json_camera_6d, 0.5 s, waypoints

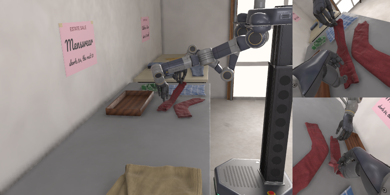R 251 -112 1860, 3 96 28, -79 20 -58, 0, tips 15 49 120, 22 59 126, 3 57 125, -13 51 122, -28 54 109. L 122 5 1706, 6 94 32, -28 33 -90, 34, tips 14 -22 124, 22 -72 126, 4 -71 125, -13 -72 122, -28 -74 110. Base. Camera 1357, -5 -95 -30
{"right": {"position": [0.251, -0.112, 1.860], "rotation": [0.613, 0.207, -0.762, -0.789, 0.197, -0.582], "gripper": 0.000, "thumb": [0.015, 0.049, 0.120], "index": [0.022, 0.059, 0.126], "middle": [0.003, 0.057, 0.125], "ring": [-0.013, 0.051, 0.122], "little": [-0.028, 0.054, 0.109]}, "left": {"position": [0.122, 0.005, 1.706], "rotation": [0.957, 0.039, -0.288, -0.284, 0.326, -0.902], "gripper": 0.034, "thumb": [0.014, -0.022, 0.124], "index": [0.022, -0.072, 0.126], "middle": [0.004, -0.071, 0.125], "ring": [-0.013, -0.072, 0.122], "little": [-0.028, -0.074, 0.110]}, "base": [0.000, 0.000, 0.000]}

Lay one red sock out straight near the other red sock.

{"right": {"position": [0.251, -0.112, 1.860], "rotation": [0.613, 0.207, -0.762, -0.789, 0.197, -0.581], "gripper": 0.000, "thumb": [0.021, 0.080, 0.100], "index": [0.019, 0.034, 0.113], "middle": [0.004, 0.045, 0.119], "ring": [-0.013, 0.052, 0.122], "little": [-0.028, 0.055, 0.109]}, "left": {"position": [0.120, 0.059, 1.736], "rotation": [0.946, 0.051, -0.320, -0.318, 0.326, -0.890], "gripper": 0.050, "thumb": [0.015, -0.014, 0.124], "index": [0.021, -0.080, 0.126], "middle": [0.004, -0.080, 0.125], "ring": [-0.013, -0.080, 0.122], "little": [-0.028, -0.082, 0.110]}, "base": [0.000, 0.000, 0.000]}
